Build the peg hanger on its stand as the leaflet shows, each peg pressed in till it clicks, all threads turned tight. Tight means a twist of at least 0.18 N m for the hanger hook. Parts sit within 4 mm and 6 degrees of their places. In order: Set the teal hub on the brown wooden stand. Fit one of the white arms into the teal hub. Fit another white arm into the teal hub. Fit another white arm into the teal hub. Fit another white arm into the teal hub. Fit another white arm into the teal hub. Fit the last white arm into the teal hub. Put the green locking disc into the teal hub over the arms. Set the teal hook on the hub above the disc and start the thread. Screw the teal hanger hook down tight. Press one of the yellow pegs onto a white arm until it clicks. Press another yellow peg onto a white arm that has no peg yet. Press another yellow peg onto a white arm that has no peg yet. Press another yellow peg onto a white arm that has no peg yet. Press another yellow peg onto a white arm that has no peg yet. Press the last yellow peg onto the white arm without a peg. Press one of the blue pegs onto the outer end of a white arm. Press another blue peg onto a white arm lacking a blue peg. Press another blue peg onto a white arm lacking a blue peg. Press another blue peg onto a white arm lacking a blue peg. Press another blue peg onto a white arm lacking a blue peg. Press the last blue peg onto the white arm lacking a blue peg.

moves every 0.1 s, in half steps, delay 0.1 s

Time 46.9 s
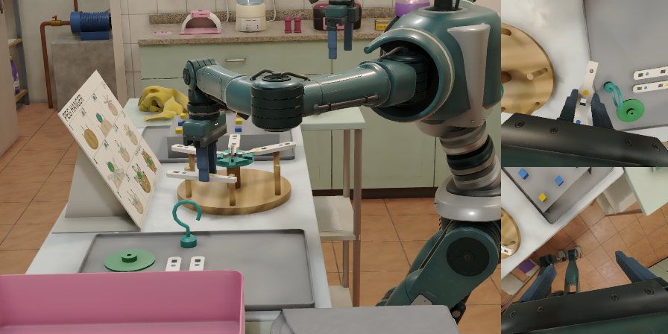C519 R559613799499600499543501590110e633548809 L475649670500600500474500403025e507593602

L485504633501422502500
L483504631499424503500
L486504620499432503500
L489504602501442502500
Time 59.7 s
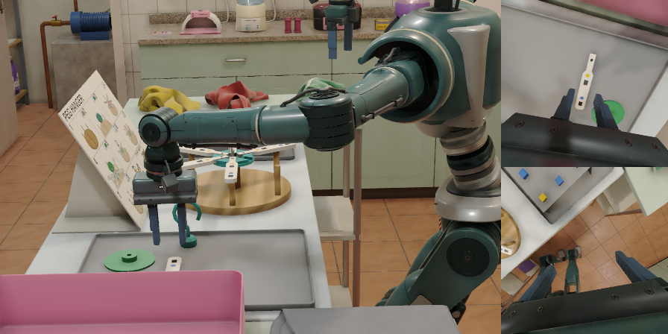C519 R559613799499600499543501590110e633549809 L460663603501600500400501501036e530597579

L499542494
L500522500
hold
hold
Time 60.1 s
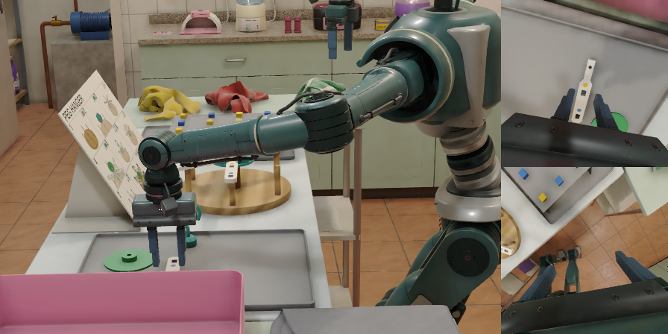C519 R559613799499600499543501590110e633549809 L460669602500600500400500501036e530598579

hold
L500508500
L500520500
L501530502
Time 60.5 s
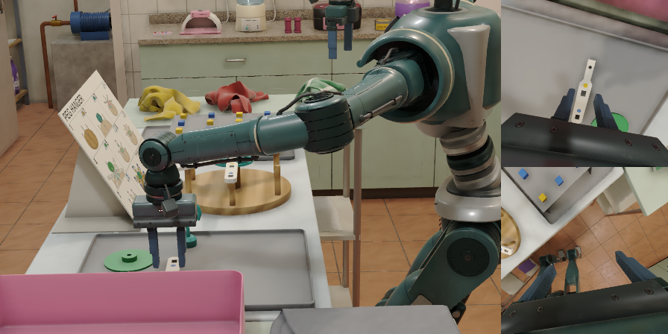C519 R559613799499600499543501590110e633549809 L460671602500600500400500501036e529598579

L499534503
L498530501
L500524500
hold
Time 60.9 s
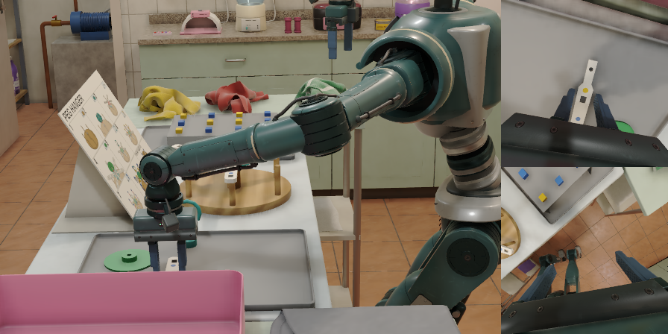C519 R559613799499600499543501590110e633549809 L460677603500600500400500501036e528599580

L500504500500500500464
hold
L500500500
hold
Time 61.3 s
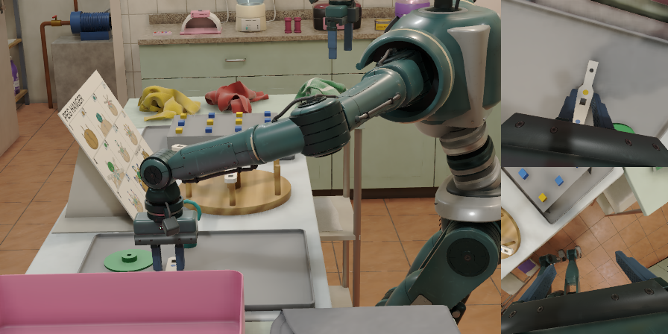C519 R559613799499600499543501590110e633549809 L460678603500600500400500501026e528600580

hold
hold
L500498500
L500486500
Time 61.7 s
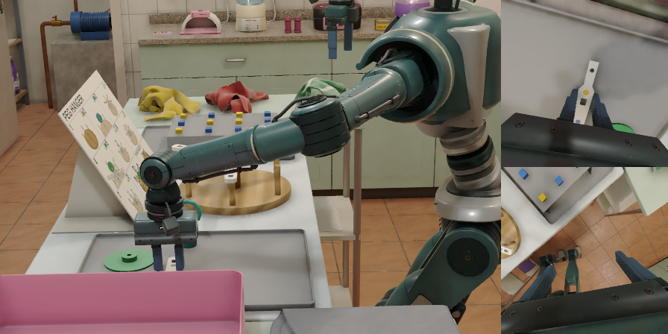C519 R559613799499600499543501590110e633549809 L460678603500600500400500501025e528600580

L500468500
L502442503500502500500
L503420510500506500500
L509410523500512500500
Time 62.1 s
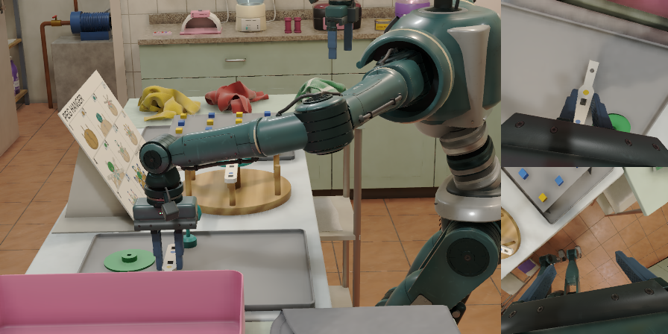C519 R559613799499600499543501590110e633549809 L460666604500600500400500503025e530597579

L516410537500522500500
L524418563499534498500
L534428584499546498500
L543448602502558499500
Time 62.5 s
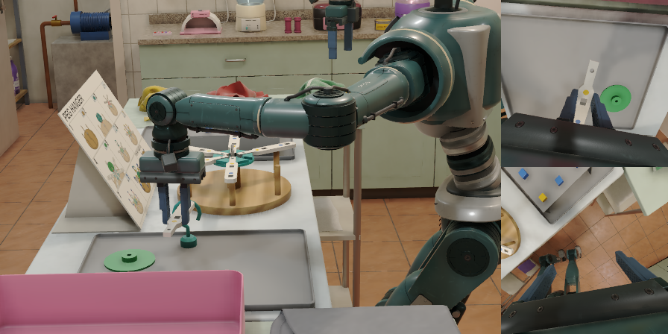C519 R559613799499600499543501590110e633549809 L465648616500600499404500527025e531596578

Re500500500 L548468614502566499500e475494517
L548482618501568497500e463494524
L549484620502568499500e457498533
L551488619502566499500e451500539
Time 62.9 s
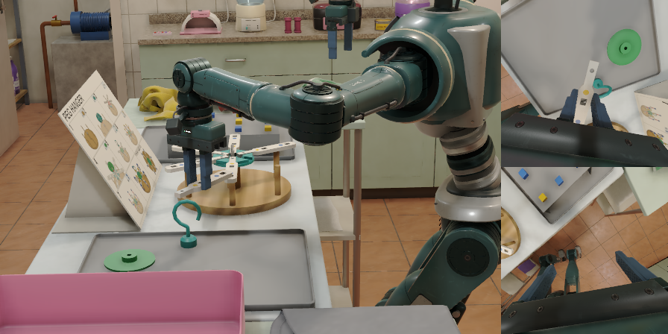C519 R559613799499600499543501590110e633549809 L476643641500600500429500570025e524595583

L549488620502566499500e443498548
L549486620501568497500e438496563
L551488619501568497500e436496571
Re499498498 L550488617502568499500e439494581
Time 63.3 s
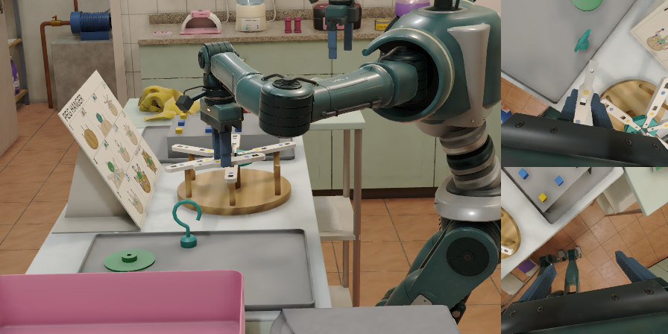C519 R559613799499600499543501590110e633548809 L487640667500600499472501596025e511594596

L548486618502568499500e441494592
L549486620502568499500e445492603
L548488618502566499500
L545500606501560502500
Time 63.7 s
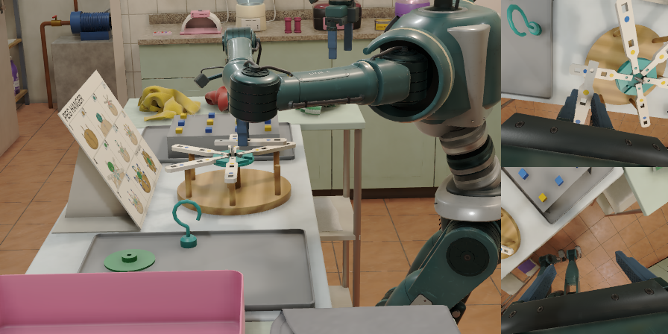C519 R559613799500600499543501590110e633548808 L498637692500600499522501597025e499593618

L540516593503552501500
L529542567502538499500
L518560541502522499500
L506556517500510500500
